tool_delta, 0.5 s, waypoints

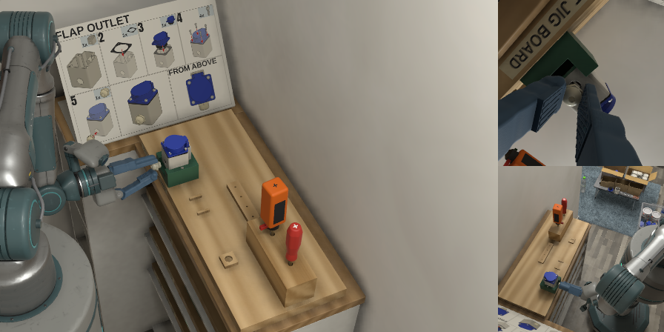R -165 1418 1298, 90 1 43, -20 -86 46, 17. Base. Camera 1503, 3 74 67, 100 -4 0

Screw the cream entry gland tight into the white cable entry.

R500503510500500500497
